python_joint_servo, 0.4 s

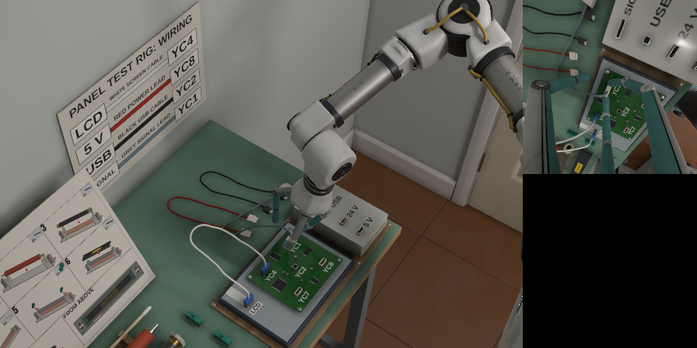R joints 107 43 -122 108 -96 60 83, 514 -142 61, 21 3 -98, -94 29 -19, 44, tips 0 -51 199, 12 -4 200, -21 2 203. Torso joints 390. Base. Camera 142 731 1437, 29 -56 -78, -89 -46 0
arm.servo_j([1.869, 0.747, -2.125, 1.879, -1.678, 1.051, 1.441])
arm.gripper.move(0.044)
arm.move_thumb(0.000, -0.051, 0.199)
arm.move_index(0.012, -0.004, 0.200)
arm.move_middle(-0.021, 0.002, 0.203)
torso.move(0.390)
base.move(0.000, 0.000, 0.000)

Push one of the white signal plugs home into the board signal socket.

arm.servo_j([1.870, 0.755, -2.136, 1.827, -1.570, 1.035, 1.351])
arm.gripper.move(0.029)
arm.move_thumb(0.000, -0.052, 0.200)
arm.move_index(-0.005, -0.001, 0.196)
arm.move_middle(0.001, 0.001, 0.197)
torso.move(0.388)
